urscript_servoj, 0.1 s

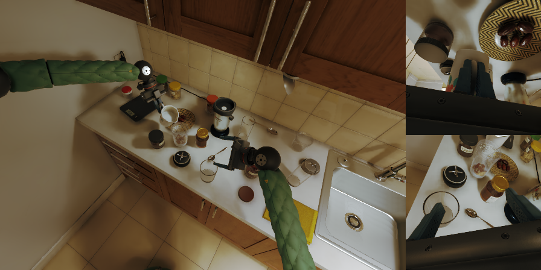R joints 32 25 -40 105 -103 67 -77, 727 51 180, 5 83 -56, 83 28 48, 102. L joints 72 61 -89 85 -69 71 -87, 796 433 140, -10 -46 -88, 97 -23 0, 9. Torso joints 918. Base. Camera 323 -80 832, 53 29 -80, 54 -84 5
servoj([0.5587, 0.4390, -0.7018, 1.8268, -1.7978, 1.1682, -1.3466]) # right
rq_move(19) # right
servoj([1.2598, 1.0561, -1.5497, 1.4782, -1.2051, 1.2306, -1.5155]) # left
rq_move(233) # left
set_torso([0.918])
set_base([0.000, 0.000, 0.0000])

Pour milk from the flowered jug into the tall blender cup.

servoj([1.3127, 1.0611, -1.5815, 1.5442, -1.3365, 1.2401, -1.4058]) # left
rq_move(253) # left
set_base([0.000, 0.000, -0.0002])
